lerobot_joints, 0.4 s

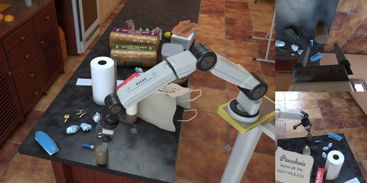R joints 14 51 68 -4 50 19, 704 -157 113, 17 -10 -98, 50 87 0, 68. Camera 1001 512 929, -43 -66 -62, -85 53 3
{"j1.pos": 13.7, "j2.pos": 50.7, "j3.pos": 68.0, "j4.pos": -4.5, "j5.pos": 50.2, "j6.pos": 18.6, "grip.pos": 100}

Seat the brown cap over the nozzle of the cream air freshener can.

{"j1.pos": 13.7, "j2.pos": 53.5, "j3.pos": 66.5, "j4.pos": -4.5, "j5.pos": 48.9, "j6.pos": 18.7, "grip.pos": 100}
